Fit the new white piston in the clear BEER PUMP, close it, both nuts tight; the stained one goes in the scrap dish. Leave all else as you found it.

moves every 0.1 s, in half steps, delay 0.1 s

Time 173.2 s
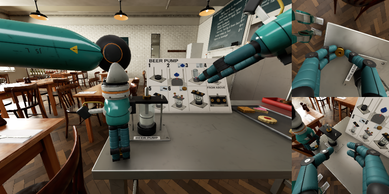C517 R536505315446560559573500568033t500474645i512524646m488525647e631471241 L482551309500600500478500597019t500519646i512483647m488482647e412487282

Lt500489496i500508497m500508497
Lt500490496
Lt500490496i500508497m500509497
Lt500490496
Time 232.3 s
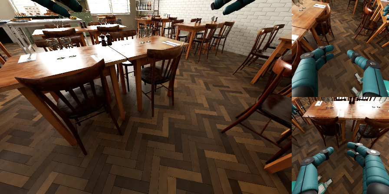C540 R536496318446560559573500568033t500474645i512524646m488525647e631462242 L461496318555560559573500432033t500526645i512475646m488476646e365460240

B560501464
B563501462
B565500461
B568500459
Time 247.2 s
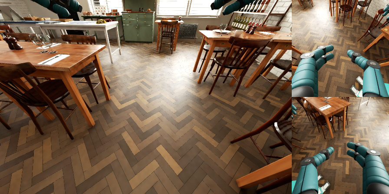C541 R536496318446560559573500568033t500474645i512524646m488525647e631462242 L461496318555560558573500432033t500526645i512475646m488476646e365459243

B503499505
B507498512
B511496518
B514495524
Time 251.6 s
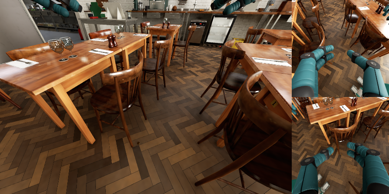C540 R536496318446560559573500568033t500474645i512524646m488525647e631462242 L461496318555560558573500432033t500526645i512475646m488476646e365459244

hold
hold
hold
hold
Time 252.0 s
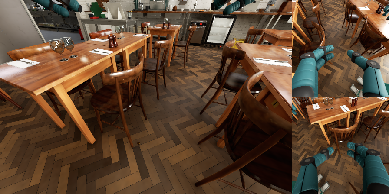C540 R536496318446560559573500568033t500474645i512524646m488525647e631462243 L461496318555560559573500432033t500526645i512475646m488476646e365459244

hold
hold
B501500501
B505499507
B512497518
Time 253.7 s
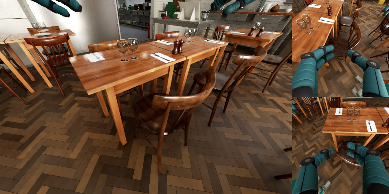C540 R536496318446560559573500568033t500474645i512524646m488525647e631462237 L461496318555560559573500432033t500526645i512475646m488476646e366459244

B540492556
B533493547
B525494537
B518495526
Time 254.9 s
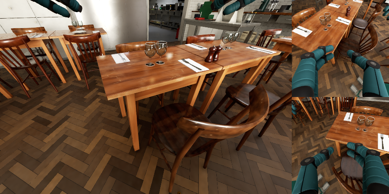C540 R536496318446560559573500568033t500474645i512524646m488525647e631462243 L461496318555560558573500432033t500526645i512475646m488476646e365459243

R510512496500502500500m500499500 L494516498498500502500
R524530494498504498500t500504499i500498500m500497499 L488534498496498502500
R540550488496504496500t500499500i500501500m500499500 L482550498496496504500
R554566484494506496500t500504499i500497499m500496499 L476558498496496504500
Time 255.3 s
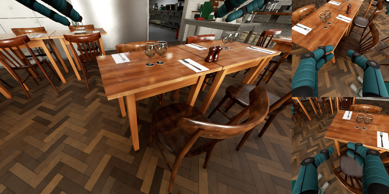C540 R540500317447561559575500567031t500476645i512524646m488523646e632462241 L459501318554562558574499432033t500526645i512475646m488476646e365461243

R566580482494508496500t500499501i500500501m500501501 L474564496494496504500
R574590480494510494500 L474566496494496506500
R576592478492510494500i500501501 L476566498494496506500
R578590474492510494500m500501500 L476566498494496504500
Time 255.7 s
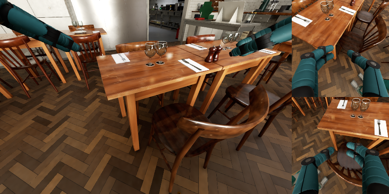C540 R555519313453565560579500562031t500475645i512524647m488523647e636462231 L453515317549566557576500434033t500526645i512475646m488476646e364465241

R578584466490508492500 L474566498494496504500
R576574456486504488500 L474566496494496506500
R576564444480496482500 L474566496494496506500
R574556436472490476500 L476566496494496506500e502518500
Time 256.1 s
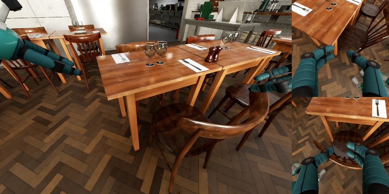C540 R572536304461574555581499559032t500475646i512524647m488524647e638459223 L448530317545570555577500437033t500526645i512475646m488476646e364471240

R576550428468488472500 L474566498492496506500
R574546422466486472500 L476564498494498504500
R570548420466486472500 L474568496494496504500
R562552426468484472500 L474566496494496506500
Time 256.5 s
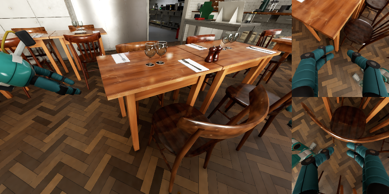C540 R588548288473591533575498566032t500475646i512524647m488524647e637451218 L442545316542574552579499439033t500526645i512475646m488476646e364475239

R550564438472480476500 L474566498494496506500
R534580452480476480500 L474566498494496506500
R518596466488470484500 L476564498494496504500
R504608476494464488500e500578530 L476564498494496504500
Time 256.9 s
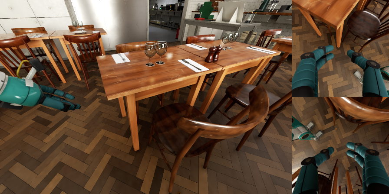C540 R598564274486598512563499578032t500475646i512524647m488524647e638455219 L436559315537578550581500441033t500526645i512475646m488476646e365482239

R494614482496462490500 L476564498494496506500
R488618488498462490500 L476562496494496506500
R486620488498462490500 L482548498496498504500
R486622488496462490500 L488532498496498502500
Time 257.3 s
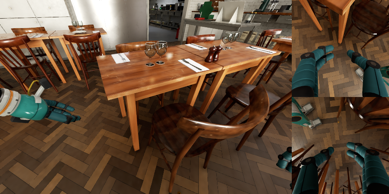C540 R597589270490599506538498592032t500475646i512524647m488524647e637475226 L431573315533582547582500443033t500526645i512475646m488476646e367488239

R488620490496462490500 L494514500
R488618490498462490500 L498504500
R488604490498466490500
R490586490498472492500
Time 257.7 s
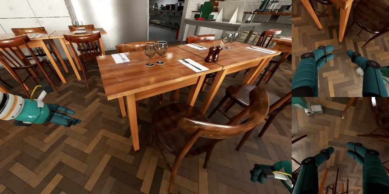C540 R594615268497600501510499599032t500475646i512524647m488524647e629496232 L430576315532583546583500444033t500526645i512475646m488476646e368489240

R492560494500482496500
R496538496500488496500
R500518498
hold
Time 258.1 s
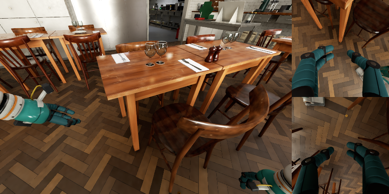C540 R593627267500600500497500600032t500475646i512524647m488524647e622507234 L430576315532583546583500444033t500526645i512475646m488476646e368490240

hold
hold
R500502498 L500504500
R500508494498500500500 L500510498
R500516492e502510510 L500520494498500500500e496518502
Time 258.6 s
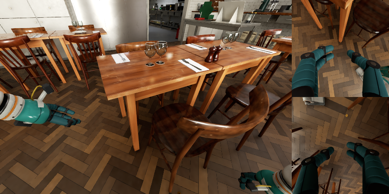C540 R593627266500600500497500600032t500475646i512524647m488524647e622508234 L430576315532583546583500444033t500526645i512475646m488476646e368490240

R498522492e508518512 L500528494e494528502
R498530492498500500500e510528512 L500534496498500500500e492536502
R502528506e510528512 L498526504e490536502
R500538500e510538510 L500538500500500500500e490544502
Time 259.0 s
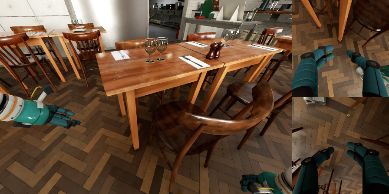C540 R593626265501600498497502600032t500475646i512524647m488524647e623505237 L430576314532583545583499444033t500526645i512475646m488476646e367489240

R500544500e510544510 L500542500e492550502
R500548502e508546510 L500544500e494552502
R500548504e504548508 L500548502e494552502
R500546502e506546506 L500544502e496550502
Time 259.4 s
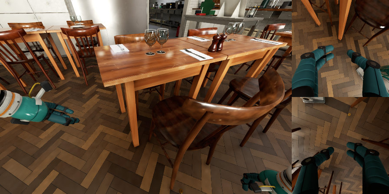C540 R593624265500600498497502600032t500475646i512524647m488524647e624502240 L430574314532584545583499444033t500526645i512475646m488476646e365487242

R500540506e506542506 L498538504e494546500
R500540504e506542504 L500538502e496546500
R500538502e506540504 L500538502e496544500
R500538500e506538504 L500538500e496542502
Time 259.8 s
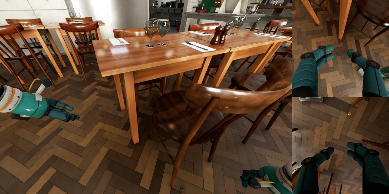C540 R593622267500600498497502600032t500475646i512524647m488524647e625500243 L430572316532583545583499444033t500526645i512475646m488476646e364486244

R500538502e506538502 L500536500e496540500
R500540504e504540502 L500538502502500500500e498542500
R500538504e504538502 L500538502e498542500
R500540502e502538502 L500538502e498542500
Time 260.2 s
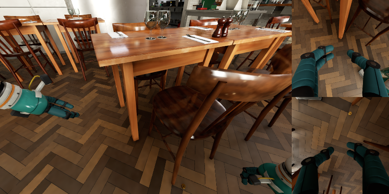C540 R593621269500600498497502600032t500475646i512524647m488524647e626499245 L430570318532583545583499444033t500526645i512475646m488476646e364485245

R500540502e502540502 L500540500e498542500
R500542502502500500500e502540502 L500542502e500544500
R502540500e502538500 L500540502e500544498
R500540500e502538500 L500538500e500542498
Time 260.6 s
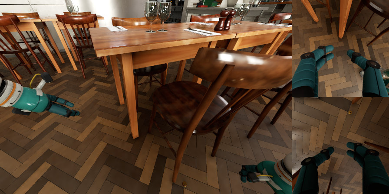C540 R593621270500600499497501600032t500475646i512524647m488524647e627499247 L430570319532583546583499444033t500526645i512475646m488476646e363485246

R500538500e502538502 L500538500e498540500
R500538502e502538502 L500538500e498540500
R500542502e500542502 L500542502e500544498
R500544500e500542502 L500542500e500544498
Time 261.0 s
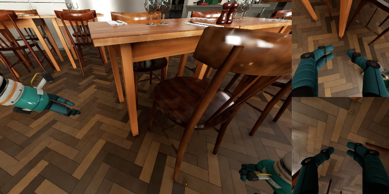C540 R593620271500600499497501600032t500475646i512524647m488524647e627499248 L430570320532583546583499444033t500526645i512475646m488476646e363486247

R498542500e500540502 L500542500e500542500
R500538500e502538502 L500538500e500540500
R500538502e502538502 L500538502e500540500
R500540502e502538502 L500540500e500542500
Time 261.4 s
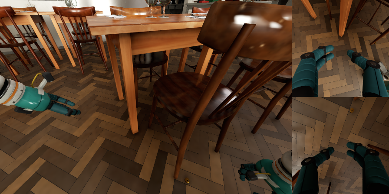C540 R593621272500600499497501600032t500475646i512524647m488524647e627499248 L430570320532583545583499444033t500526645i512475646m488476646e363486247

R500542500e500542502 L500542500e500544500
R500540500e502540502 L500542500e498542500
R500542500e502540502 L500542500e498542500
R500540500e504540504 L500538500e498542500
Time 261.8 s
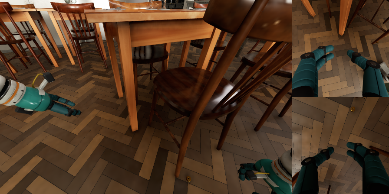C540 R593621272500600499497501600032t500475646i512524647m488524647e627499249 L430571320532583546583499444033t500526645i512475646m488476646e363487247

R500542500e504542504 L500542502e498544500
R502542500e504542504 L500542502e498544500
R500544500e502544504 L500544500e498546500
R500542500e504542504 L500540500e498544500
